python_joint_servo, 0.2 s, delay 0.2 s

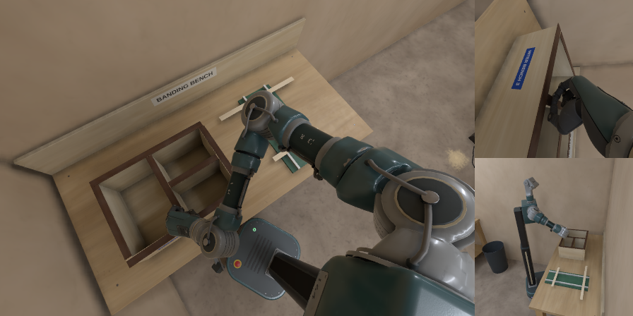R joints 57 27 -109 117 -2 -88 54, 425 -11 943, 40 -46 -79, 76 65 0, 0, tips 18 40 106, 21 50 106, 7 44 67, -10 41 60, -22 41 54. Torso joints 867. Base. Camera 275 -32 1645, 12 -30 -95, -88 -48 4
arm.servo_j([1.000, 0.468, -1.903, 2.047, -0.042, -1.543, 0.937])
arm.gripper.move(0.000)
arm.move_thumb(0.018, 0.040, 0.106)
arm.move_index(0.021, 0.050, 0.106)
arm.move_middle(0.007, 0.044, 0.067)
arm.move_ring(-0.010, 0.041, 0.060)
arm.move_little(-0.022, 0.041, 0.054)
torso.move(0.867)
base.move(0.000, 0.000, 0.000)

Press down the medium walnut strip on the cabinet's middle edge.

arm.servo_j([1.004, 0.492, -1.897, 2.023, -0.027, -1.497, 0.934])
arm.move_thumb(0.018, 0.045, 0.103)
arm.move_index(0.021, 0.045, 0.104)
arm.move_middle(0.007, 0.045, 0.063)
arm.move_ring(-0.010, 0.042, 0.057)
arm.move_little(-0.022, 0.042, 0.051)
torso.move(0.866)
base.move(0.000, 0.000, 0.001)
